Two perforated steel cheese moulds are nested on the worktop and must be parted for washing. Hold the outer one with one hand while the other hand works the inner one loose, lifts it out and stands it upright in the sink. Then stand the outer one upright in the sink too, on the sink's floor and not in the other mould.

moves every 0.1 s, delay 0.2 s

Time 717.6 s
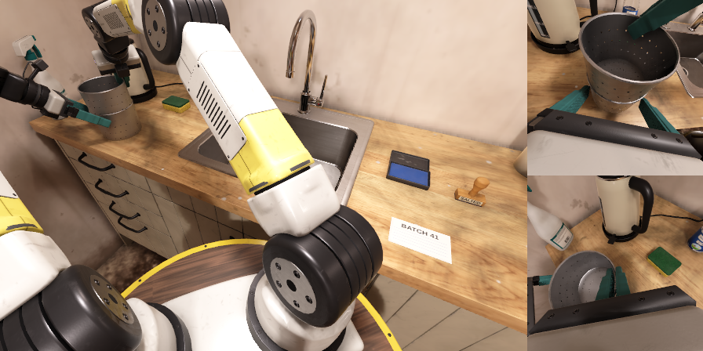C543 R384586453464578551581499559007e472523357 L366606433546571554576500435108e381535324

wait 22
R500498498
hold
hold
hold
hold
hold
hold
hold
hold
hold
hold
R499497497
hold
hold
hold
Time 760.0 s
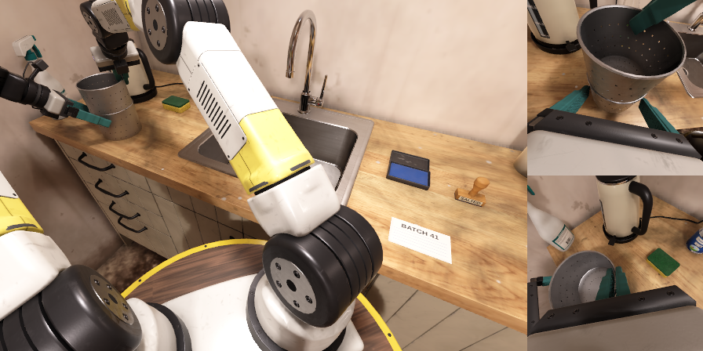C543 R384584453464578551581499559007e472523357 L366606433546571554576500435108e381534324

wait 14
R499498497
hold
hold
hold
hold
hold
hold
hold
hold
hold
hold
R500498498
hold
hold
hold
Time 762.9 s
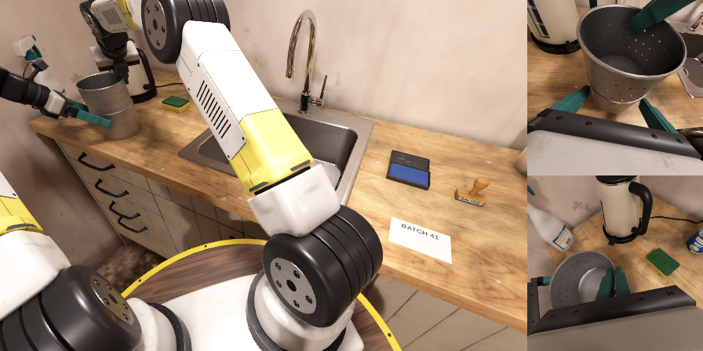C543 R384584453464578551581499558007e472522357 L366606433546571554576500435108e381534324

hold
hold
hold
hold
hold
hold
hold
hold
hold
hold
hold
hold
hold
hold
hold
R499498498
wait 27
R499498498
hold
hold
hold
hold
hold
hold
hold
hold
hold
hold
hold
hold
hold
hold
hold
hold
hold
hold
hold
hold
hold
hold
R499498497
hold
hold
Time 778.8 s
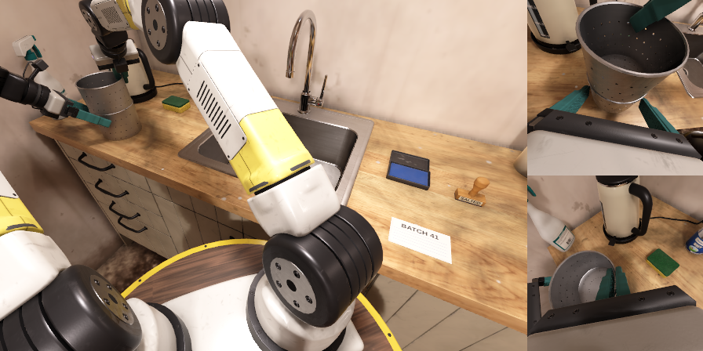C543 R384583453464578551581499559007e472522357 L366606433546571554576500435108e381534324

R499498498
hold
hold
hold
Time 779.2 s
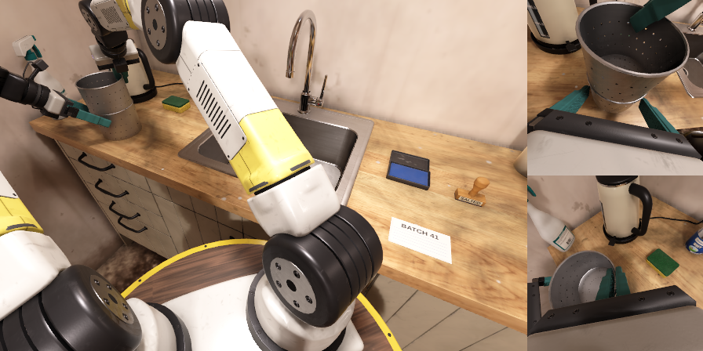C543 R384583453464578551581499559007e472522357 L366606433546571554576500435108e381534324

hold
hold
hold
hold
hold
hold
hold
hold
hold
hold
hold
hold
hold
hold
hold
hold
hold
hold
hold
hold
hold
R499498498
hold
hold
hold
hold
hold
hold
hold
hold
hold
hold
hold
hold
hold
hold
hold
hold
hold
hold
hold
hold
hold
hold
hold
hold
hold
hold
hold
hold
R499498498
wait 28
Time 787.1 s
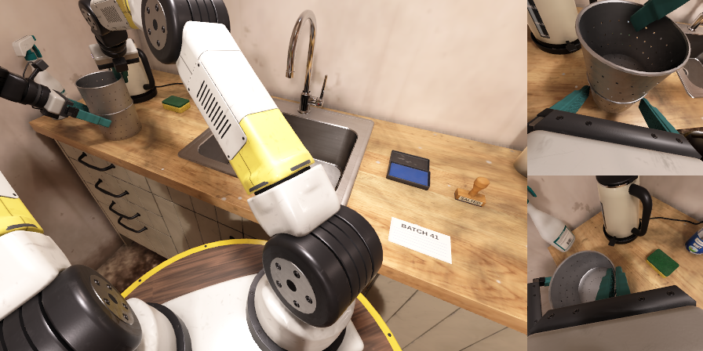C543 R384582453464578551581499559007e472522357 L366606434546571554576500435108e381535324

hold
hold
hold
R500498498
hold
hold
hold
R499498498
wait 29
R499498497
hold
hold
hold
hold
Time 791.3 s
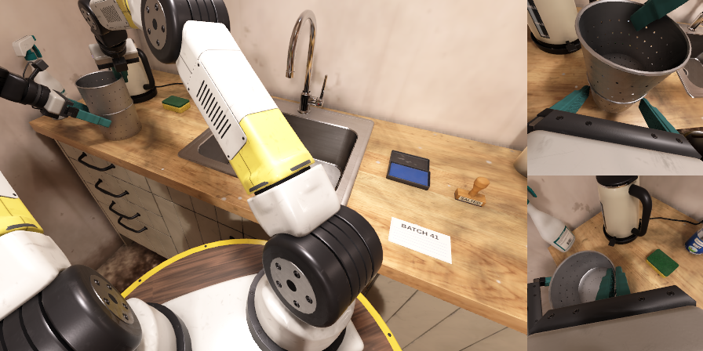C543 R384582453464578551581499559007e472522356 L366606433546571554576500435108e381534324

hold
hold
hold
hold
hold
hold
hold
hold
hold
hold
hold
hold
hold
R500498498
hold
hold
R499498498
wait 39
R499498498
hold
hold
hold
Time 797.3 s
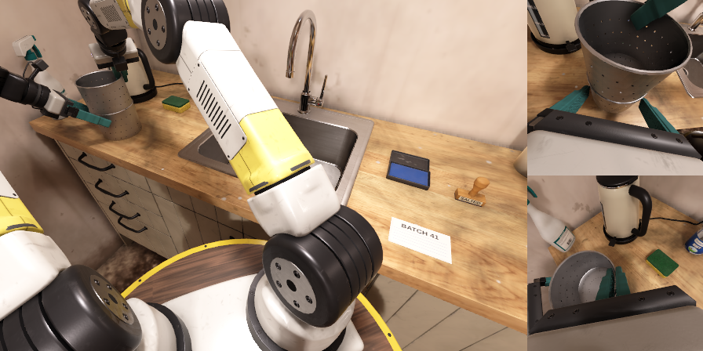C543 R384582453464578551581499559007e472522357 L366606434546571554576500435108e381535324

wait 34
R500498498
hold
hold
hold
hold
hold
hold
hold
hold
hold
hold
hold
hold
hold
hold
hold
hold
hold
hold
hold
hold
hold
hold
hold
hold
hold
hold
R499498498
hold
hold
hold
hold
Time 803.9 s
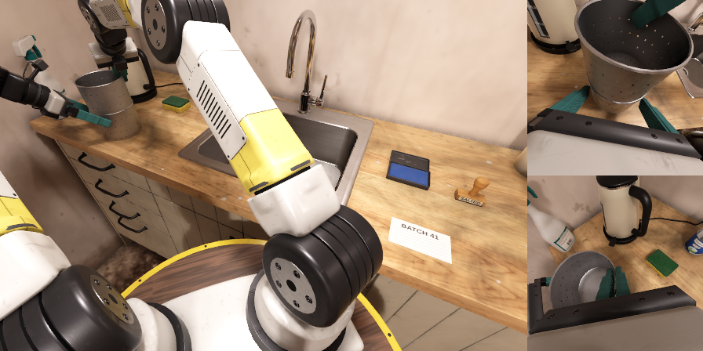C543 R384581453464578551581499559007e472522357 L366606434546571554576500435108e381534324

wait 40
R499498497
hold
hold
hold
hold
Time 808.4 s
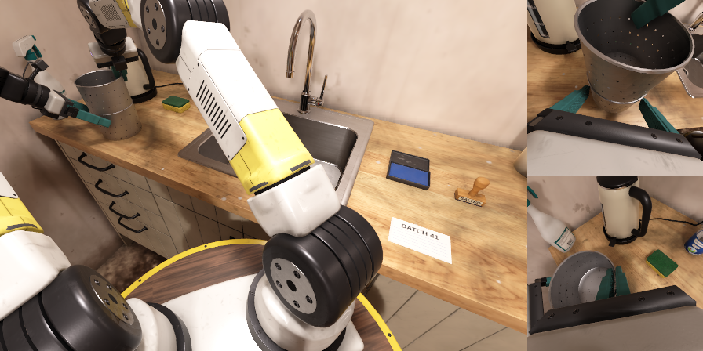C543 R384581453464578551581499559007e472522356 L366606433546571554576500435108e381534324

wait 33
R500499498
hold
hold
R499498498
hold
hold
hold
hold
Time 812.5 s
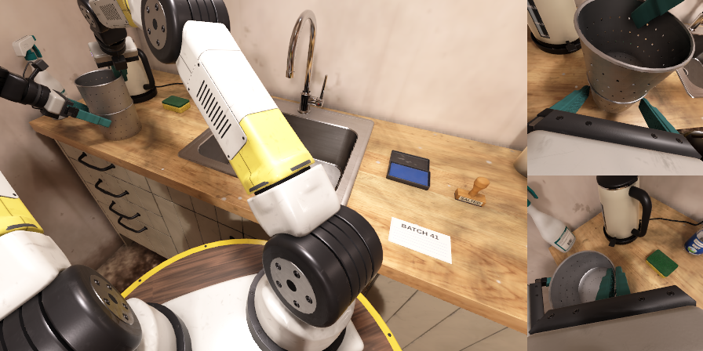C543 R384581453464578551581499559007e472522357 L366606434546571554576500435108e381534324

hold
hold
hold
hold
hold
hold
hold
hold
hold
hold
hold
hold
hold
hold
hold
hold
hold
hold
hold
hold
hold
hold
hold
hold
hold
hold
hold
hold
hold
hold
hold
hold
hold
hold
hold
hold
hold
hold
hold
hold
hold
hold
hold
hold
hold
hold
hold
hold
R499498498
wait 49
R500498498
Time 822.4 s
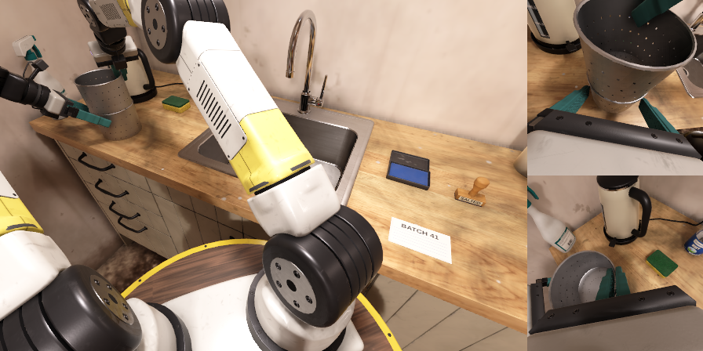C543 R384581453464578551581499559007e472522357 L366606434546571554576500435108e381535324

hold
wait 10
L502499500500500500497
hold
R502501499
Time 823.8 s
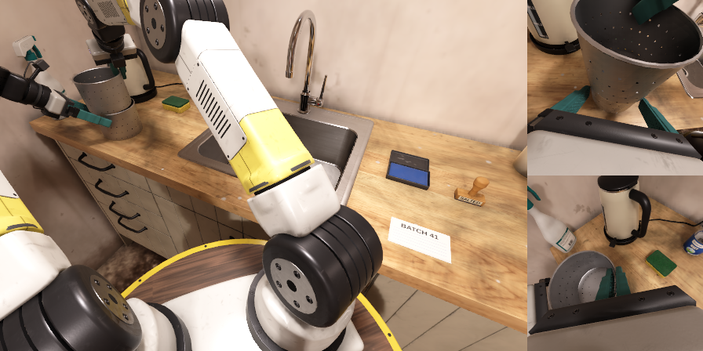C543 R383580453463578551581500558007e472522357 L366606434546571554576500435106e381535325

hold
L502498499500500500497
R502499499500500500500 L502499499
L502499499500500500497
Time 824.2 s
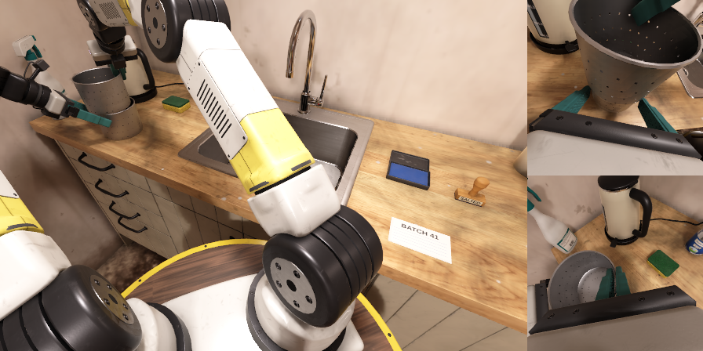C543 R383580453463578551581500558007e472522356 L366606434546571554576500435102e381535325

hold
L502499499500500500497
hold
R502497499 L501499500500500500497
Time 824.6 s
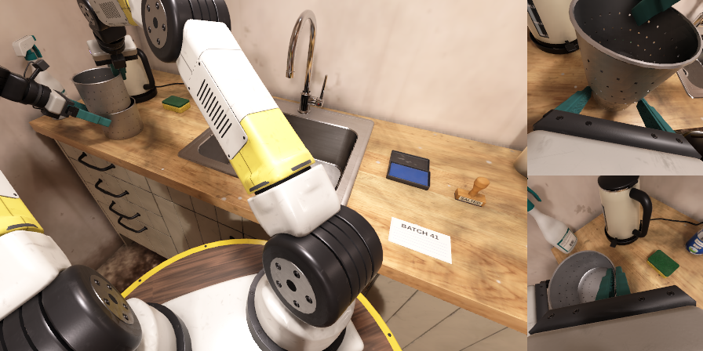C543 R383580453463578551581500558007e472522356 L366606434546571554576500435096e381535325

R503489498500501500500
R508482496500503500500
R521482490500509501500 L502499498
R534488486500515501500
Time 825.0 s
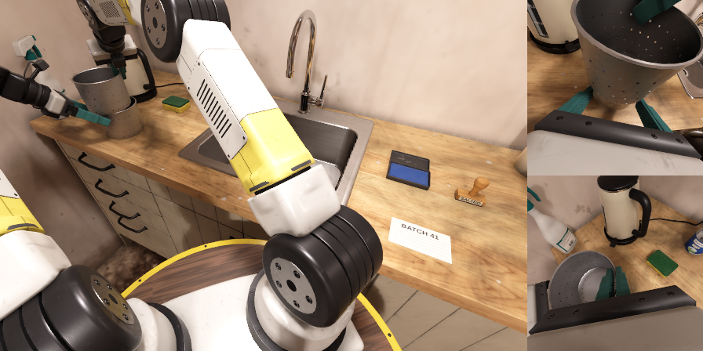C543 R384577453464578551582500557007e472520355 L366606434546571554576499435092e381535325

R539493483500517501500
R541498483499518500500
R542499483499518500500
R542499482500518500500
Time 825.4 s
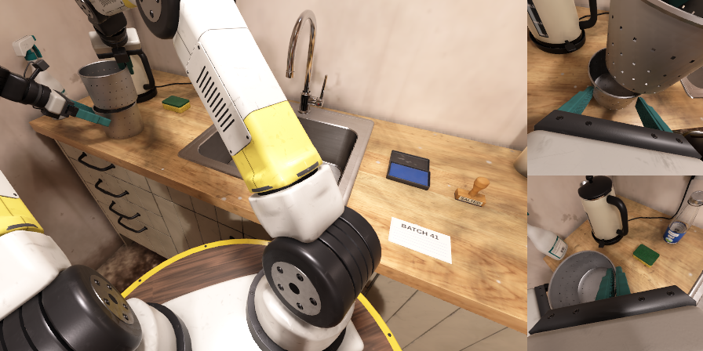C543 R398574447476577558592500538007e477506343 L366606434546571554576499435092e381535325

R542500482500519500500
R543501482499519500500
R545503481499518500500
R546505481500518500500
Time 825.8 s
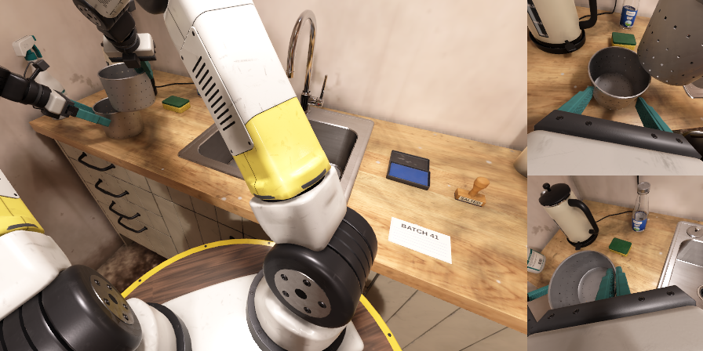C543 R416574440493577563599501511007e479498332 L366606434546571554576499435092e381535325

R547507480500518500500
R548508480499519500500
R549510480499519500500
R549511479500518500500
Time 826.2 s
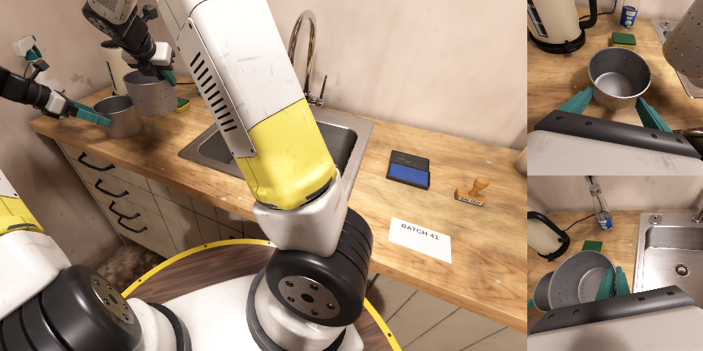C543 R436577432510578562599500483007e482493323 L366606434546571554576499435092e381535325

R550510479500518500500
R550510479500518500500
R550511479500519500500
R549511479500519500500
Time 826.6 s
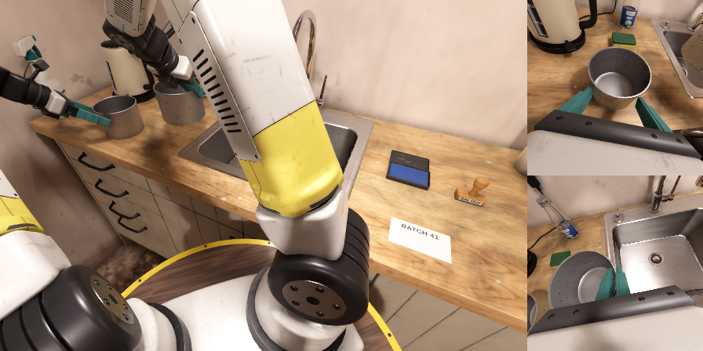C543 R458582423527578557590500456007e485490318 L366606434546571554576499435092e381535325

R549511479500518500500
R549510478500518500500
R549510478500518501500
R548511479500518501500
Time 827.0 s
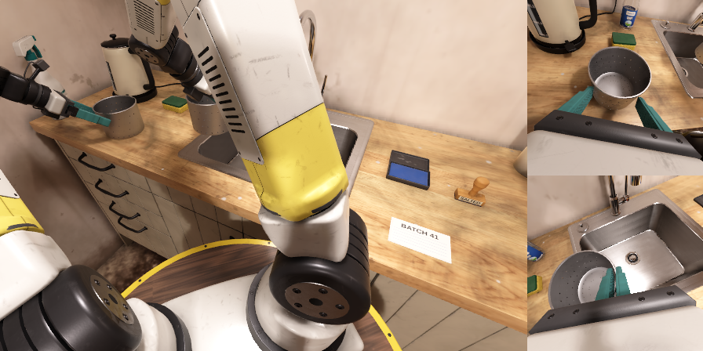C543 R480587414543577547574500433007e488488316 L366606434546571554576499435092e381535325

R549512481500518500500
R549514484500518500500
R549516487500519500500
R549519491500518500500
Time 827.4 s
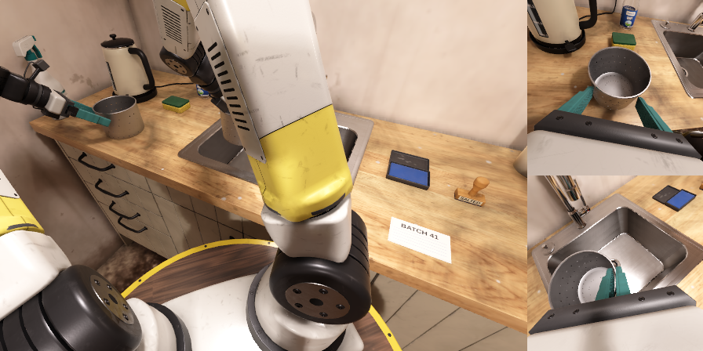C543 R501593406554578533552500415007e490488317 L366606434546571554576500435092e381535325

R548521496500518500500
R548523500500518500500
R546525504501517500500
R543528505501516500500
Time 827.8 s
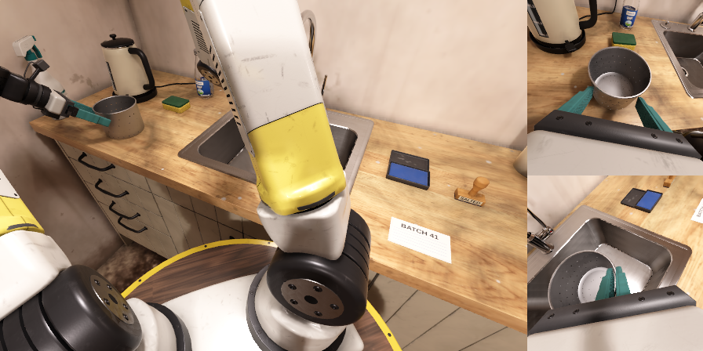C543 R523602403561578516526499403007e487492328 L366606434546571554576500435092e381535325

R537534505501513501500e497525541
R530541503501510501500e496528541
R519546502501507500500e491532538
R509548501501503500500
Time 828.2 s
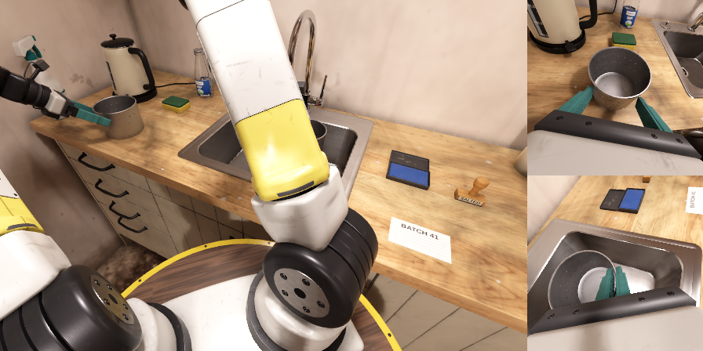C543 R540617406563578502503499400007e485503345 L366606434546571554576500435092e381535325

R504547500501501500500
R501542499
R500530499
R500517499
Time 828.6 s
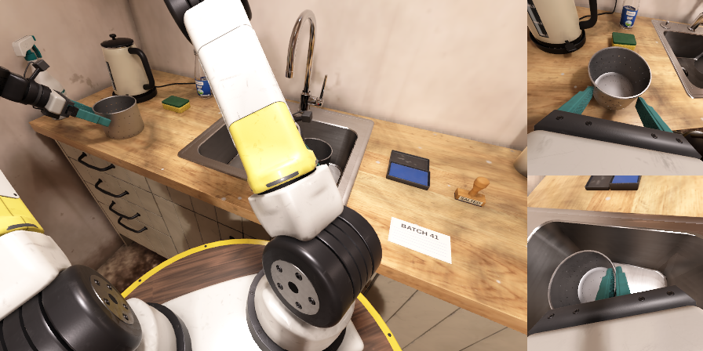C543 R544638406564577499498500400007e479518358 L366606434546571554576500435092e381535325

R500507500
hold
hold
hold
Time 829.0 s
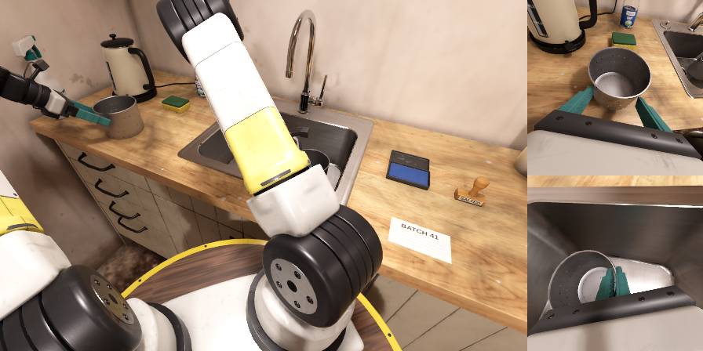C543 R544645406563577499498500400007e477522360 L366606434546571554576500435092e381535325

R501499499
hold
R500499499
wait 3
R500501499
R500503499
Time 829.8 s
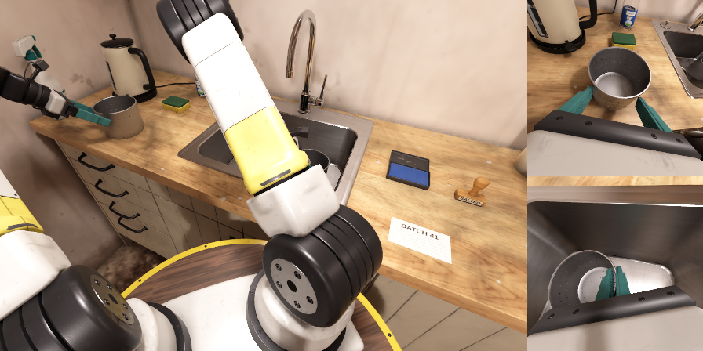C543 R544645406563577499498500400007e477522360 L366606434546571554576500435092e381535325

R501505500501500500500
R501505500
R501505499
R500499499
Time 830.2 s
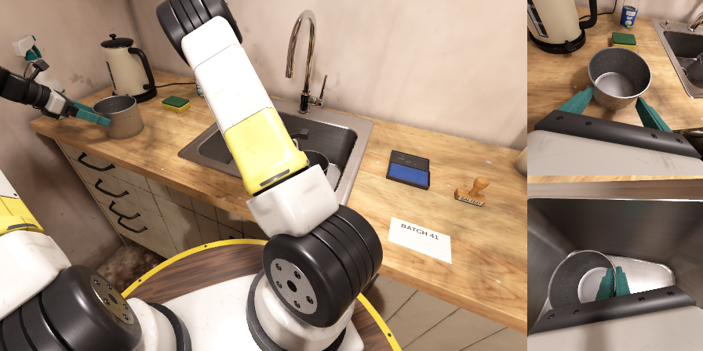C543 R544647406563578500498501400007e477523361 L366606434546571554576500435092e381535325

hold
hold
hold
hold
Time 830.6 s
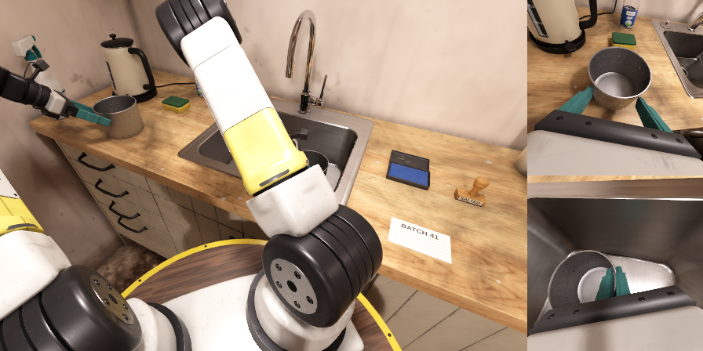C543 R544647406563578499498501400007e477523360 L366606434546571554576500435092e381535325

hold
R501499499500500500532 L501499499500500500509
hold
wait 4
R498496499 L501494498
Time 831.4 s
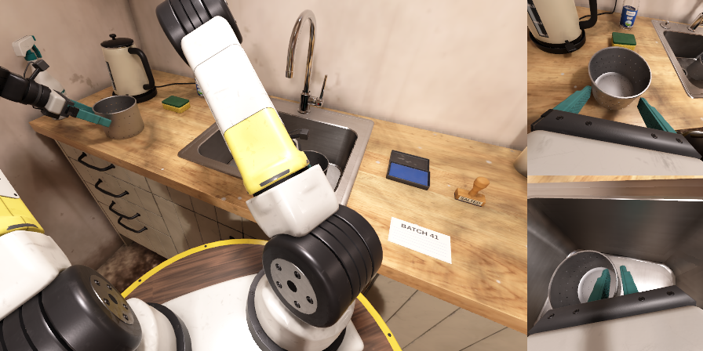C543 R544647406563578499498500400039e477523360 L366606434546571554576499435101e381535325

R493490499 L500486497
R488481499500500501500 L499475496
R483470497500500502500 L499464495499500501500
R486464491500500504500 L505464494496500504500
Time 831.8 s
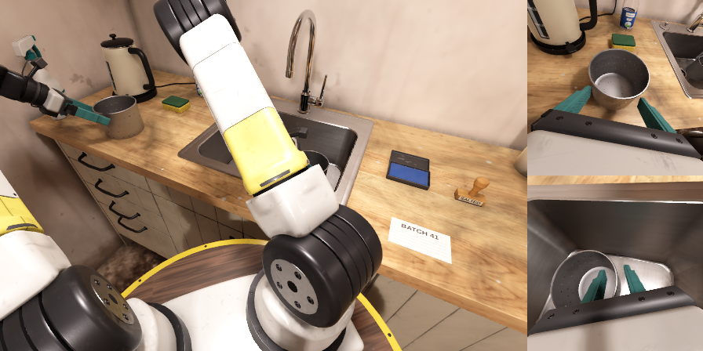C543 R541644406563578499499500400039e477519357 L366602433546571554576499435101e381532324

R494462484500500508500 L514473496491500508500
R503462480500500510500 L521485498487500511460
R506462478500501511500 L524494499487500512460
R507462477500501512500 L524497499487500512460
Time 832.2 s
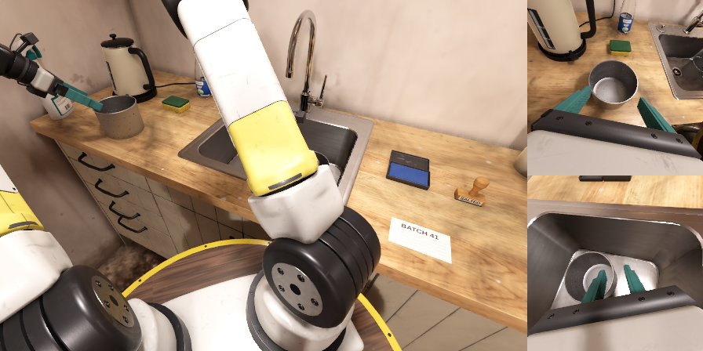C543 R537628401556583500499501400039e488501344 L369589432540579546576499435101e390524326

R507462476500500512500 L524499499487500512500
R507463477500500511500 L522498499487500511460
R506465478500500510500 L520498498488500510474
R505470481499500509500 L516499499491500509500
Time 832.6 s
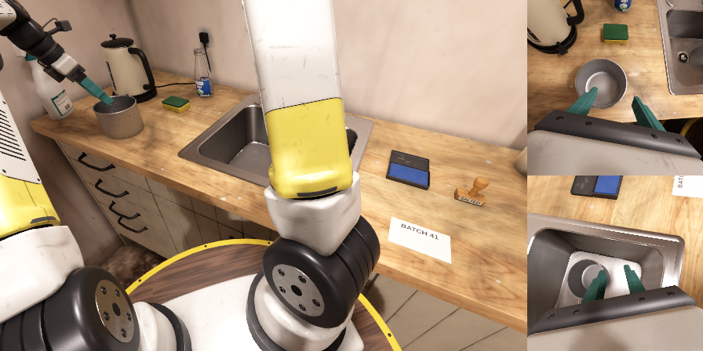C543 R539611391540592500499501400039e511486326 L379588432525592529576500435054e403521334

R504478486499500507500 L512499499494500506500
R502487492 L506498499496500504500
R500495496500501501500 L502499498
hold
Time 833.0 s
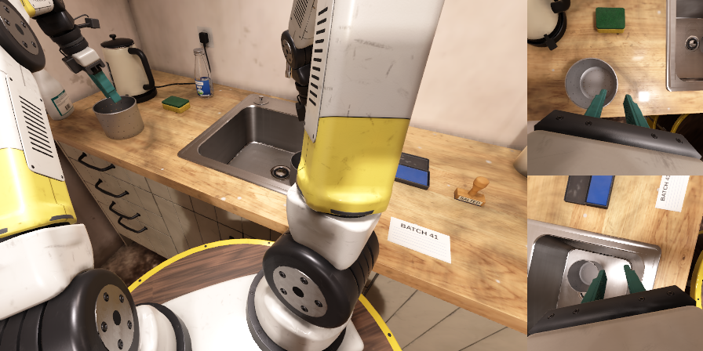C543 R541600385528596500499500400039e526482313 L385587432514598517576500435039e409523339

hold
L501499499
R501499499
hold
L499500498
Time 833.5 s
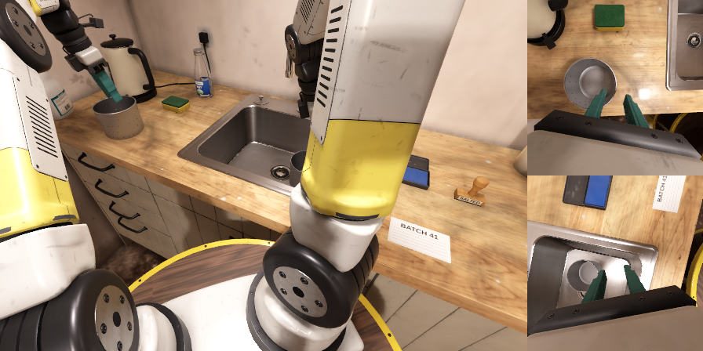C543 R541599384528596500498500400039e527482313 L385587432513598516576500435039e410523339

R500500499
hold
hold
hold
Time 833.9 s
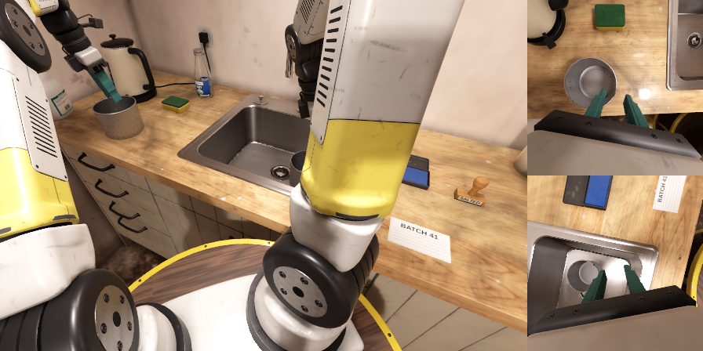C543 R541599384528596500498500400039e527482313 L385587432513598516576500435039e409523339

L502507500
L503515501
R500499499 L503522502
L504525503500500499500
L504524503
